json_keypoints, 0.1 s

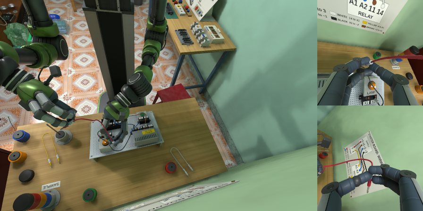R 569 -33 440, 63 76 -15, 41 -17 90, 0, tips 0 -6 129, 12 5 129, -12 10 131. L 557 38 232, 77 -15 -61, 2 -96 27, 0, tips 0 7 143, 12 -9 147, -12 0 143. Base. Camera 733 119 801, -49 16 -86, 9 99 13
{"right": {"points": [492.9, -124.4, 458.1, 564.7, -31.6, 431.2, 572.9, -34.9, 449.1], "thumb": [0.0, -6.0, 128.8], "index": [11.5, 5.4, 129.3], "middle": [-11.5, 9.9, 130.9]}, "left": {"points": [464.0, 56.4, 306.1, 557.0, 28.3, 235.0, 556.6, 47.5, 229.7], "thumb": [0.0, 6.6, 143.5], "index": [11.5, -8.9, 146.6], "middle": [-11.5, 0.1, 143.2]}, "base": [0.0, 0.0, 0.000]}

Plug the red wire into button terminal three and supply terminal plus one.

{"right": {"points": [495.3, -106.1, 446.2, 566.3, -13.0, 417.9, 575.6, -17.0, 435.2], "thumb": [0.0, -3.6, 127.6], "index": [11.5, 5.8, 129.1], "middle": [-11.5, 6.8, 129.0]}, "left": {"points": [457.2, 86.7, 327.7, 542.1, 52.7, 249.3, 541.1, 71.8, 242.6], "thumb": [0.0, -6.3, 137.1], "index": [11.5, 8.1, 138.6], "middle": [-11.5, 6.6, 139.4]}, "base": [0.1, 0.0, 0.000]}
